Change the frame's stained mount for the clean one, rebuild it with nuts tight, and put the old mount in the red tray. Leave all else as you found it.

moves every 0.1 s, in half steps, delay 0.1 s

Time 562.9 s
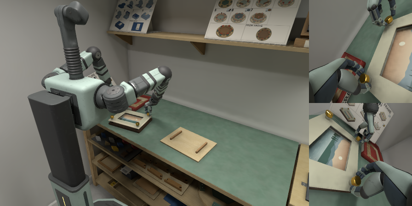C526 R487672563500600500446500584023t513521604i520557606m505557605r492534556e509575492 L438671587500600500424500434025t513480605i520442606m505443605r491466555e403559549

R497498499t500503500 Lt500499500i500502500m500501500
Ri500497499m500498499 L498498501t500492498i499505499m500504499r500500499
R496496500t501510498i499494498m500495498r500500498 Lt500498500i500502500m500501500r500500501
Rt500502500i500499500m500499500r500499500 L497498499t500498500
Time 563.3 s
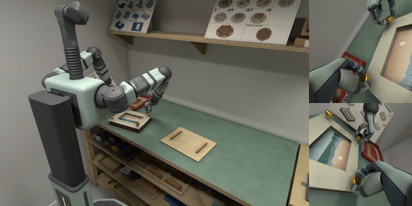C526 R487672563500600499446501584019t513523604i520554605m505554605r492534555e509574492 L438671588500600500424500434019t513477604i520446605m505445605r491466555e403559549

R497496499t500504499i500498500m500499500 Lt500492498i500504499m500504499r500500499
Rt501510497i500495499m500496499r500500499 Lt501484495i499508497m500508497r500500497
Rt502518494i499491497m500492497r500500497 Li499508497
Rt502516495 Lt500490497i499506498m500505498r500500498
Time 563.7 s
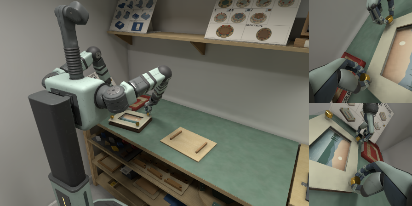C526 R487672563500600500446500584015t512525604i520552605m505553604r492534554e509574492 L438671587500600500424500434014t514474604i520449604m505447605r491466553e403559550

Rt502513496i499494498m500495498r500500498 L498496501t499492498i499503500r500500498
R495504496500502500500t502511498i499495499r500500498 L498496501500504500500t499493499i499501500m500503499r500500498
R494506497500520500500t502508498i499496499m500497499r500500498 L497496502500522500500t499494499r500500498
R495508496498540501500t502506499r500500498 L497498504500540500500t499496499r500500498
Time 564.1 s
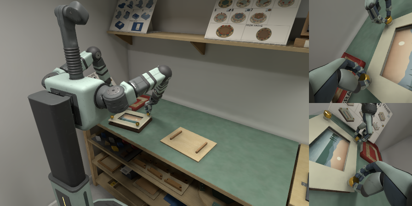C526 R487670563500600501451500587010t510528603i520550604m505551604r492534551e509573492 L438671587500600500420500440014t515474604i519448605m505447605r491466551e402559551

R496510497498550501500t503503500i499499500m500499500r500500498e503506498 L497498504500550500500t498498499i500501500m500502499r500499498
R496512497498548501500t503501500r500501498e501510502 L497498502500548500500i500502500r500499499
R496512497500532500500t503500501i500500501 L497498502500530500500m500501500r500500501
Rt504499501i500501500m500501500r500501500 Lt497497499r500500502
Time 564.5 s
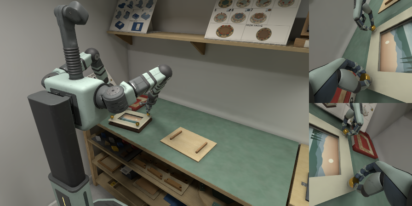C526 R486670563500600500480500598010t509528603i519550605m505551605r492534549e509572491 L437671588500600500406500467016t515476604i520447606m505447605r491465549e399562554

Rt504499501m500500501r500500502 Lt499498500i500502499r500500502
Lt499498500r500500502
R496512497498500501500r500500502 L498500501t499498500
Ri500500501r500500502 Lr500501502
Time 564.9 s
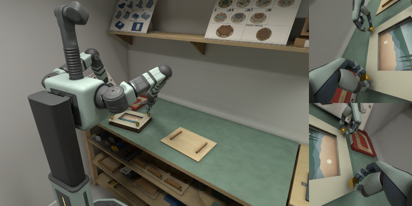C526 R486670563500600500481500598011t509528603i519551604m505552605r492534551e509572491 L438671588500600500406500467019t515477605i520446606m505447605r491465552e399563554

Rt504498501r500500502
Rm500500499
Ri500502500m500502500r500500501 Lt499499500
R499510494t503496501i500505500m500504500r500500501
R499506494t503492501i500508500m500508500r500499502 Li499500500m500499500
